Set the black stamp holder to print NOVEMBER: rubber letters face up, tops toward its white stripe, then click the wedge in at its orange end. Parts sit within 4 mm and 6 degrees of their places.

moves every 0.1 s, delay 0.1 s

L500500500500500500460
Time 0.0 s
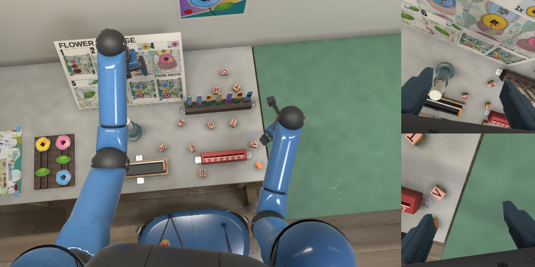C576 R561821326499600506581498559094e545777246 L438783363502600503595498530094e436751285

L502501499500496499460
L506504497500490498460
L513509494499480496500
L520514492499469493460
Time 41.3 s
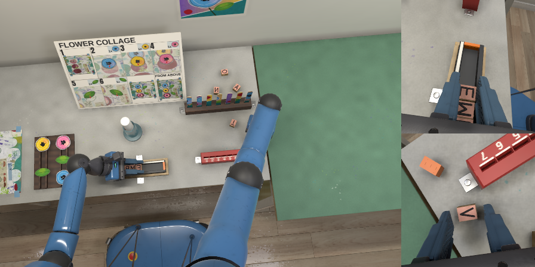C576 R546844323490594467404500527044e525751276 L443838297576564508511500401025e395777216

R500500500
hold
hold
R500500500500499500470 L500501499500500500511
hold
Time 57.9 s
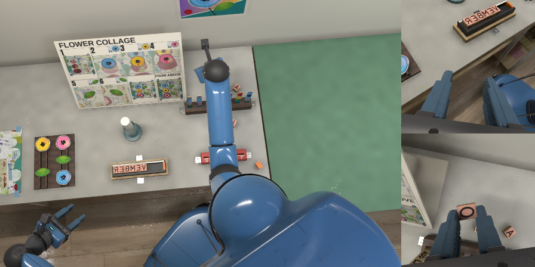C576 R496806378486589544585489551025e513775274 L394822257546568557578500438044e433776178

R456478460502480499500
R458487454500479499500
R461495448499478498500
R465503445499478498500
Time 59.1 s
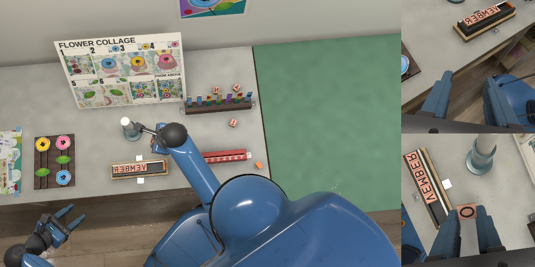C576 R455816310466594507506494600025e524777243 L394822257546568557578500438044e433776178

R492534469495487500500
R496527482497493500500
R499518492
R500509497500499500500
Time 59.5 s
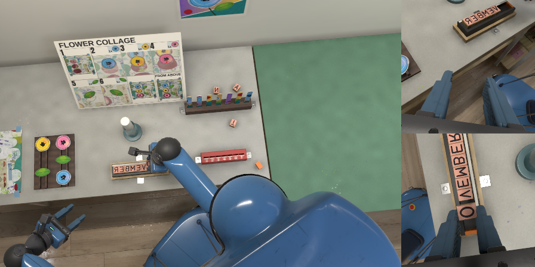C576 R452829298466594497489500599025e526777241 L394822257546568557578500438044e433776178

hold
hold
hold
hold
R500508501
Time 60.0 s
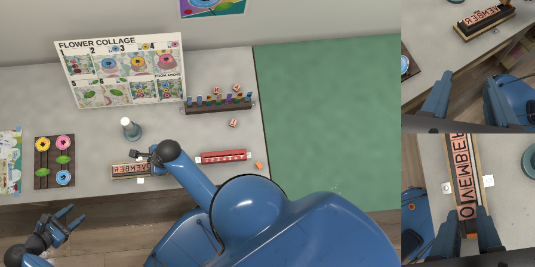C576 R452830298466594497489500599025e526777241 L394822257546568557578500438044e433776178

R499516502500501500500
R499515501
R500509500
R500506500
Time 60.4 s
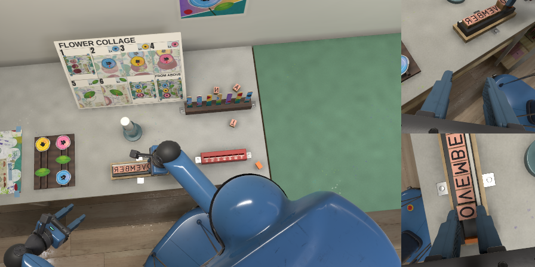C576 R452836298466594497490500599025e526777241 L394822257546568557578500438044e433776178

R500506500
R500505500
R499504500
R499503500
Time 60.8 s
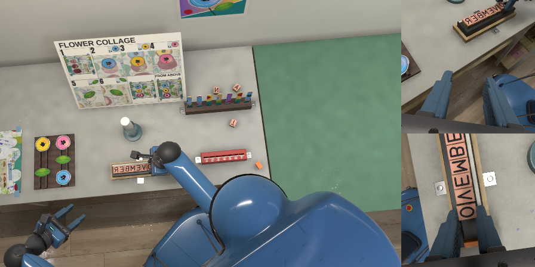C576 R451839298466594497490500599025e526777242 L394822257546568557578500438044e433776178

R499502500
hold
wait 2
R499499500500500500511
hold
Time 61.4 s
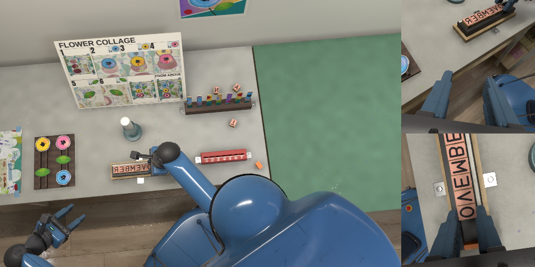C576 R451839298466594497490500599025e525777242 L394822257546568557578500438044e433776178

R500500500
hold
hold
hold
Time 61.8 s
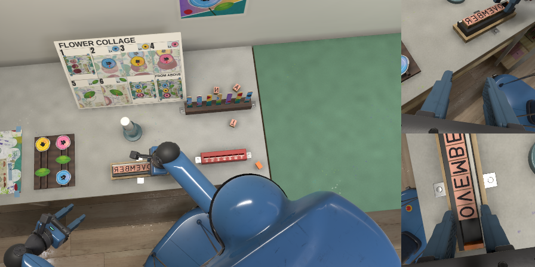C576 R451839298466594497490500599036e525777242 L394822257546568557578500438044e433776178

R500495500
R500486500
R502476508503496499500
R505468522508488498500
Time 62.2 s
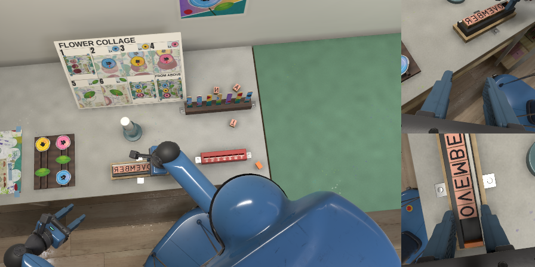C576 R451835299466594497489499599036e525777242 L394822257546568557578500438044e433776178

R508466538513480496500
R512469550517473493500
R514472558519469491500
R516474559518468489500
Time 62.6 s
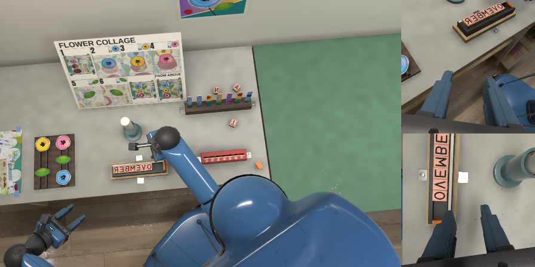C576 R455821317472596508456480587036e517778250 L394822257546568557578500438044e433776178

R517474559516466486500
R519473558515464483500
R520473555513462480500
R522475550510461476500
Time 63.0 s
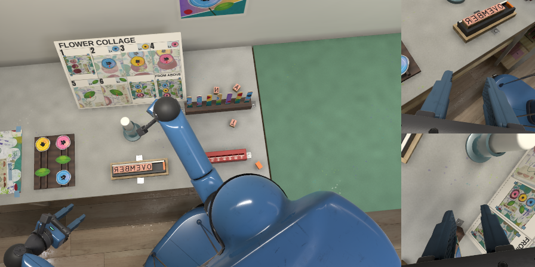C576 R463809343486597520414478546036e508776267 L394822257546568557578500438044e433776178

R524477548508461474500
R527479546505461473500
R534485545503462472500
R543493545501464474500
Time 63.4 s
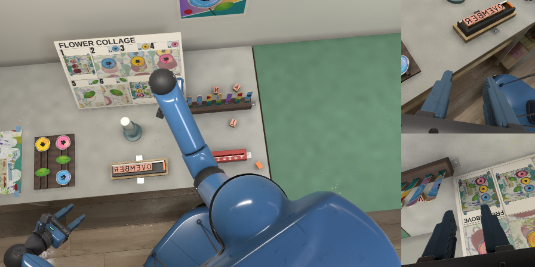C576 R474799364509595528402513487036e502771281 L394822257546568557578500438044e433776178

R549503542497465477500
R552513537493466478500
R549524527487467478500
R541533513480468479500
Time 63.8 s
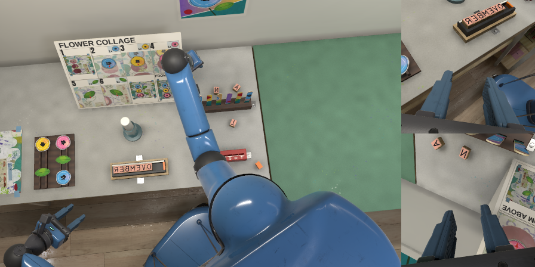C576 R496803381525592531432539438036e505768290 L394822257546568557578500438044e433776178

R530539500474469480500
R518541488470470481500
R510538482471474485500
R506533481477481489500
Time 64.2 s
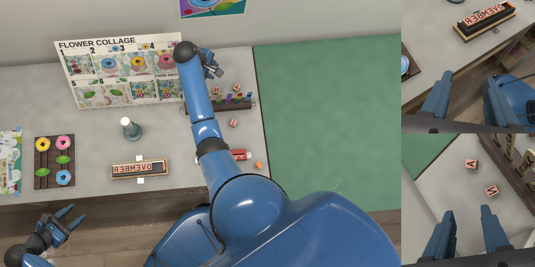C576 R507820380542590509479519404036e503763299 L394822257546568557578500438044e433776178

R504525486485489493500
R503517492492495497500
R502511496497498499500
hold
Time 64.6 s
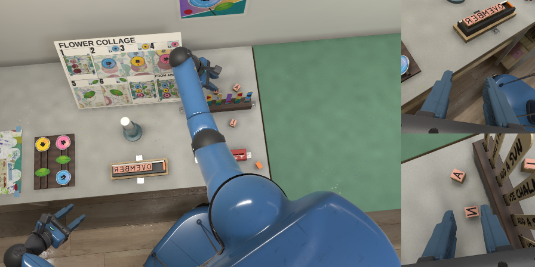C576 R509830375550587497495500400036e502761301 L394822257546568557578500438044e433776178

hold
hold
hold
R501505499
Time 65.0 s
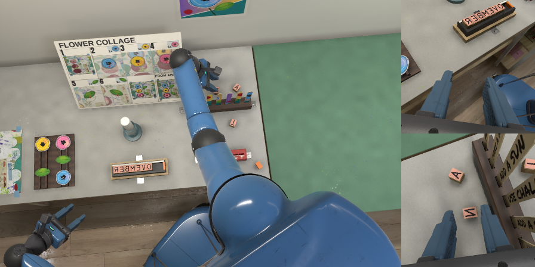C576 R509830375550587498495500400036e502761301 L394822257546568557578500438044e433776178

R502512499
R503519500
R504523501
R504522500
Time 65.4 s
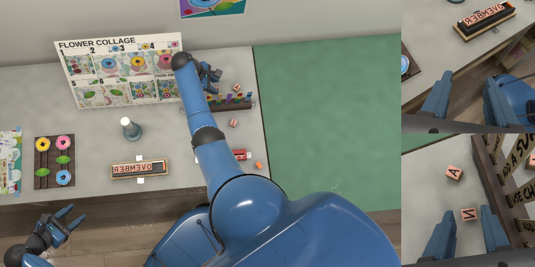C576 R510838375550586497495500400036e501759304 L394822257546568557578500438044e433776178

R503517500
R501511500
R500505500500500500478
hold
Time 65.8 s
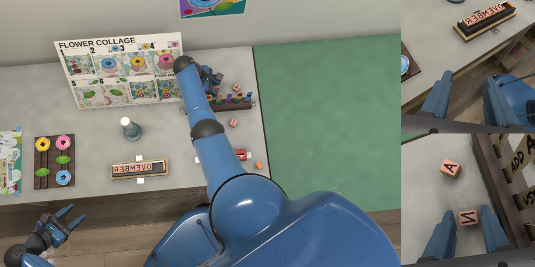C576 R511844375550586497495500400036e501756308 L394822257546568557578500438044e433776178

R500500500
hold
hold
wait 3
R501496500
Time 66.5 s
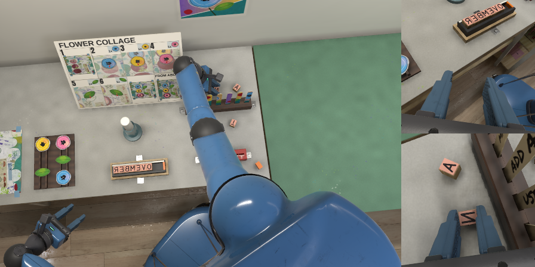C576 R511844375550586497495500400025e501756308 L394822257546568557578500438044e433776178

R500491501501501501500
R500482506503502504500
R500474511506504507500
R498467519512510513500
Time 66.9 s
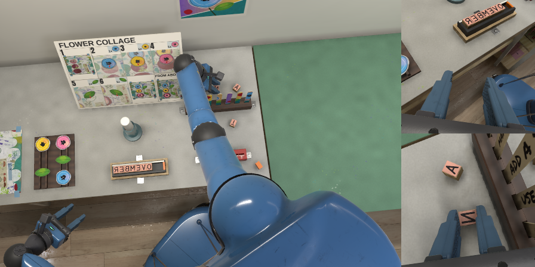C576 R511838377546589499493503400025e503760303 L394822257546568557578500438044e433776178

R496464525517517519500
R491461522518526520500
R486461513515534518500
R479466499509541512500
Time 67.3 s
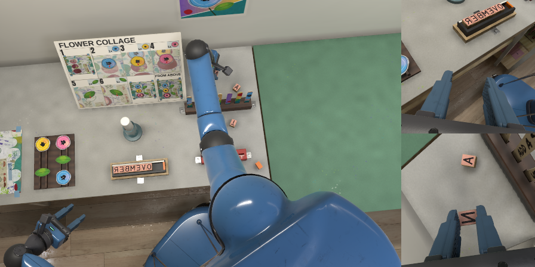C576 R508821386523597512458521412025e508763300 L394822257546568557578500438044e433776178

R474473485502545507500
R469478476498547503500
R466482471496547501500
R458488471497545506500
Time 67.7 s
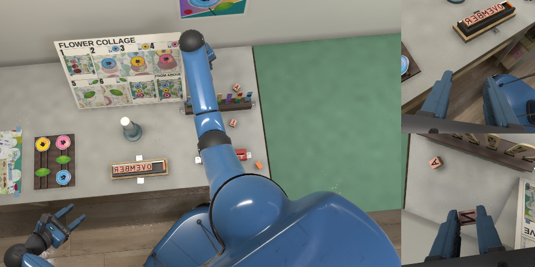C576 R496810379519598501410518460025e503762301 L394822257546568557578500438044e433776178

R449494474499542514500
R441496481500536526500
R436495489502530535500
R436490490497532532500
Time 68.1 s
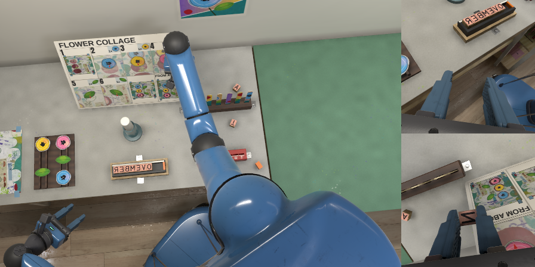C576 R472806369489599496402490518025e503765296 L394822257546568557578500438044e433776178

R439487487488535525500
R444491483480537515500
R451495480475537506500
R459496481475533501500
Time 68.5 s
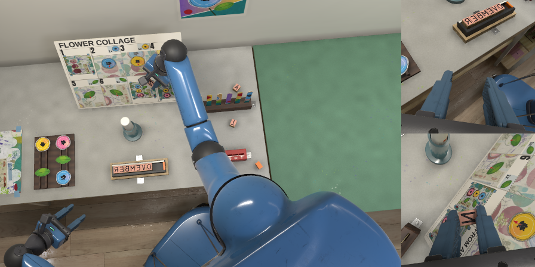C576 R447802362457590492433474569025e499765294 L394822257546568557578500438044e433776178

R467496483479528499500
R478497487485519499500
R487497493491512500500
R495498497496506500500
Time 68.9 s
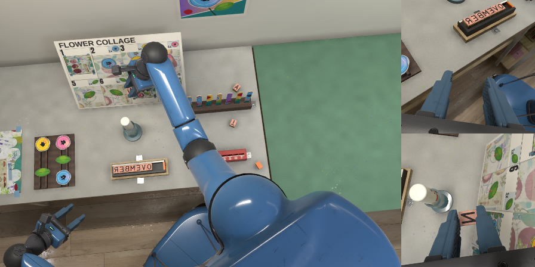C576 R434800356453587483463498593025e495764295 L393822257546568557578500438044e433776178

R499500499
hold
hold
hold
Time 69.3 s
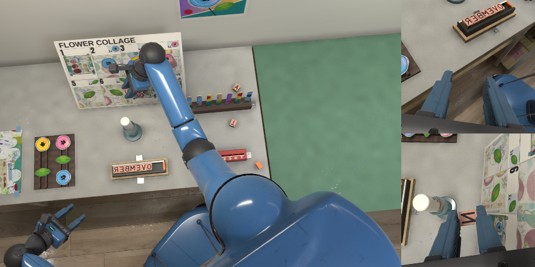C576 R433800355453587483466500594025e495764294 L394822257546568557578500438044e433776178

B493500501
B481500501
B468499501
B458499501
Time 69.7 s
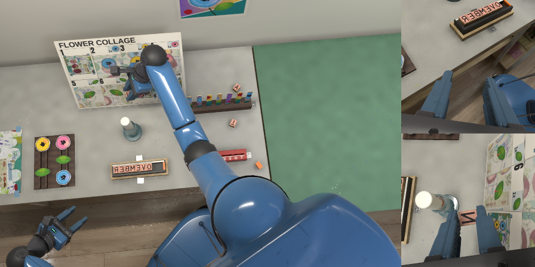C576 R437801352454587483466501594025e501764290 L398823253546568557578499438044e439776173

B449499501
B442499501
B439499502
B439499502
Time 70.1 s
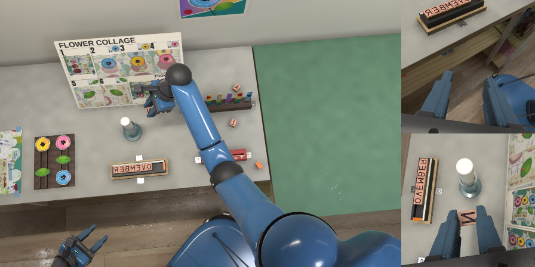C576 R458800334453587483465500594025e520764274 L419822236545568558579500438044e458776158

B442499502
B449499501
B457499501
B467499501
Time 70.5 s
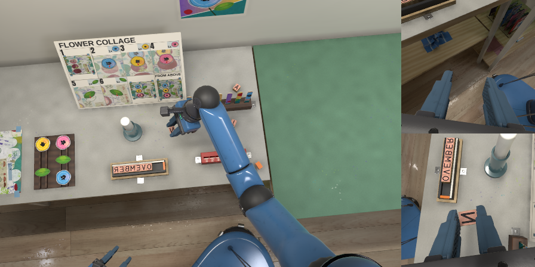C576 R476800320453587483465499594025e538764260 L437822221545568558579501439044e477776143

B478500501
B491499500
B495494500
B490486501
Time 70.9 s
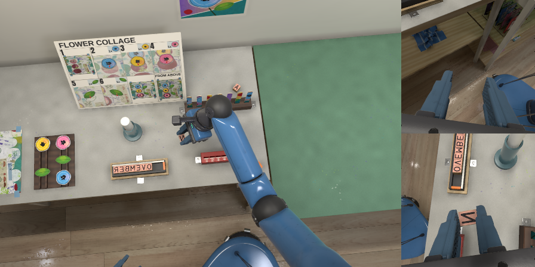C576 R480800316453587483465499594025e544764257 L442822217545568558579500439044e483776140

B482479501
B477474500
B476473500
B480476501
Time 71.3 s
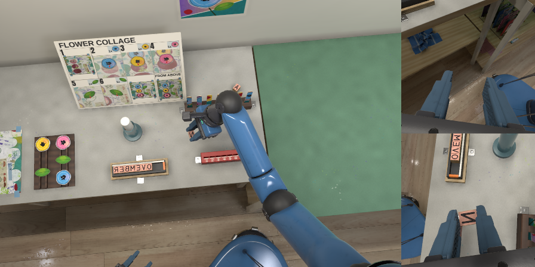C576 R494800320453587482465500594025e557764260 L456822221545568558579500439044e496776142

B487484501
B495494500
hold
hold
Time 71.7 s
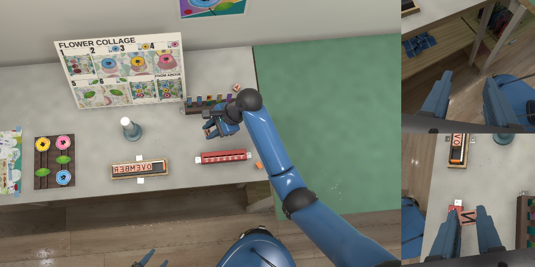C576 R500800321453586482465500594025e562764261 L462822222545568558579500439044e502776143

hold
hold
hold
hold
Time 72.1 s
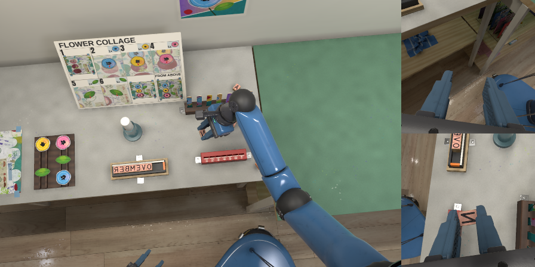C576 R499800320453587483465500594025e562764261 L461822221545568558579500439044e501776143

hold
hold
hold
R493502497500501500500
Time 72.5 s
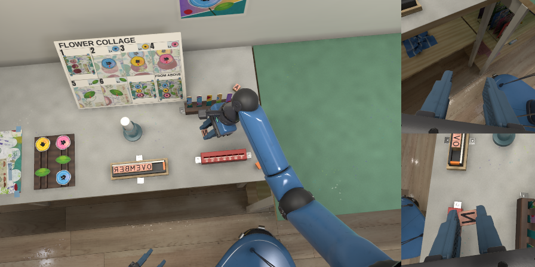C576 R499800321453587482465500594025e562764261 L461823221545568558579500439044e501776143

R488506493499502500500
R477511488498503499500
R465516484497505499500
R456520480498507499500
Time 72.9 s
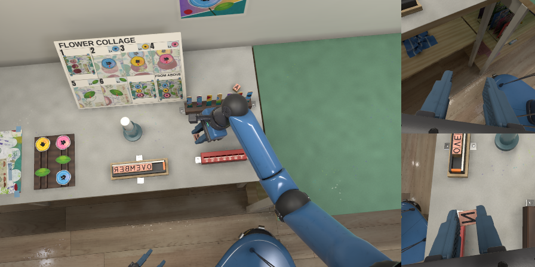C576 R488805316454587482469503595025e558763259 L461822221545568558579500439044e501776143

R452521478499508499500
R452521477500508500500
R454522477501507501500
R457522478502507502500
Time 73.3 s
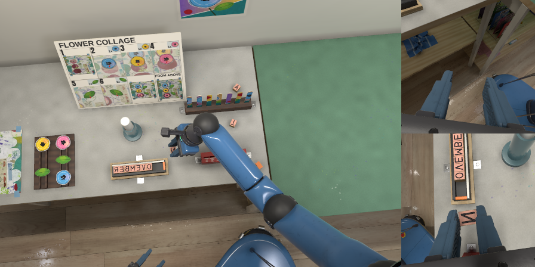C576 R467816306453587486480505598025e550762255 L461823221545568558579500439044e501776143

R461522480503507502500
R471525484503506501500
R482525490503504501500
R492519496
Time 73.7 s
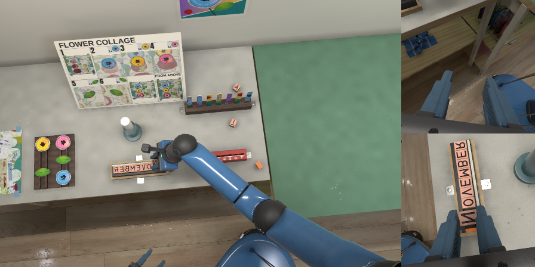C576 R454826298451587494489501599025e543760251 L461822221545568558579500439044e501776143

R498513499
R501506500500500500500
R501501500
hold
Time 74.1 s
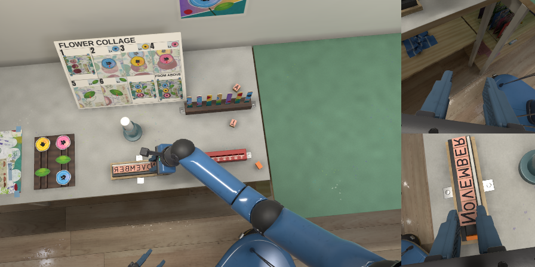C576 R454830298450587495489500599025e542760252 L461822221545568558579500439044e501776143

hold
hold
hold
R501499500
hold
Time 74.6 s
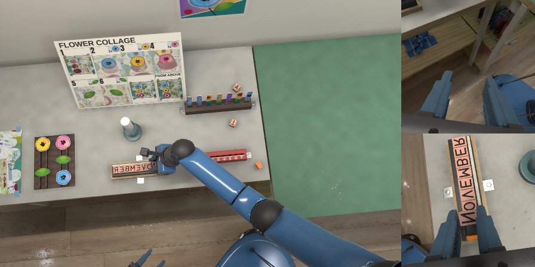C576 R453830298450587495489500599025e543760252 L461822221545568558579500439044e501776143

hold
hold
R502503501
R504507502
